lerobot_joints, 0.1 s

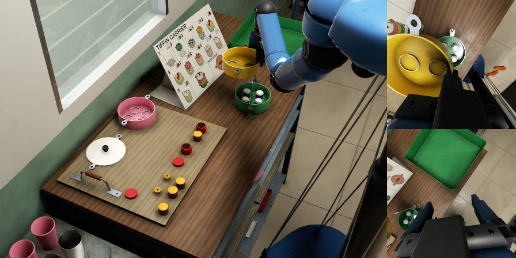R joints 20 18 115 0 -108 0, 548 -386 1149, 40 -15 -91, -34 -94 0, 94. L joints -31 36 74 0 -110 -20, 553 -74 1071, 0 0 -100, -78 -62 1, 4. Torso joints 832. Base. Camera -475 1077 2122, 57 -46 -68, -62 -78 0
{"right_j1.pos": 20.0, "right_j2.pos": 17.8, "right_j3.pos": 115.3, "right_j4.pos": -0.1, "right_j5.pos": -108.0, "right_j6.pos": 0.0, "right_grip.pos": 100, "left_j1.pos": -31.3, "left_j2.pos": 35.9, "left_j3.pos": 73.5, "left_j4.pos": 0.4, "left_j5.pos": -109.5, "left_j6.pos": -19.9, "left_grip.pos": 4, "t1.pos": 831.9, "forward.pos": 0.0, "left.pos": 0.0, "turn_left.pos": 0.0}

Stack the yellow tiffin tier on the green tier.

{"right_j1.pos": 19.9, "right_j2.pos": 17.7, "right_j3.pos": 115.4, "right_j4.pos": -0.1, "right_j5.pos": -108.1, "right_j6.pos": 0.1, "right_grip.pos": 100, "left_j1.pos": -36.2, "left_j2.pos": 34.5, "left_j3.pos": 75.5, "left_j4.pos": -0.1, "left_j5.pos": -110.0, "left_j6.pos": -14.2, "left_grip.pos": 0, "t1.pos": 832.0, "forward.pos": 0.0, "left.pos": -0.1, "turn_left.pos": 0.0}
